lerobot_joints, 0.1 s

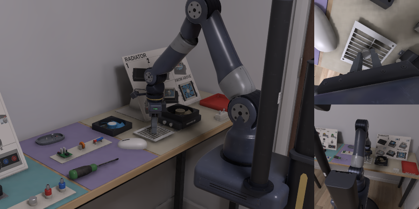R joints 4 40 99 0 42 -45, 468 -28 28, 0 0 -100, 66 -75 0, 25. Torso joints 491. Base. Camera -452 1210 692, 56 -76 -34, -80 -60 3
{"j1.pos": 4.0, "j2.pos": 39.8, "j3.pos": 98.8, "j4.pos": 0.1, "j5.pos": 41.6, "j6.pos": -45.3, "grip.pos": 23, "t1.pos": 491.5, "forward.pos": 0.0, "left.pos": 0.0, "turn_left.pos": 0.0}

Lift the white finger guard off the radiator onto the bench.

{"j1.pos": 4.1, "j2.pos": 40.1, "j3.pos": 98.8, "j4.pos": 0.1, "j5.pos": 41.3, "j6.pos": -45.4, "grip.pos": 18, "t1.pos": 491.5, "forward.pos": 0.0, "left.pos": 0.1, "turn_left.pos": 0.0}
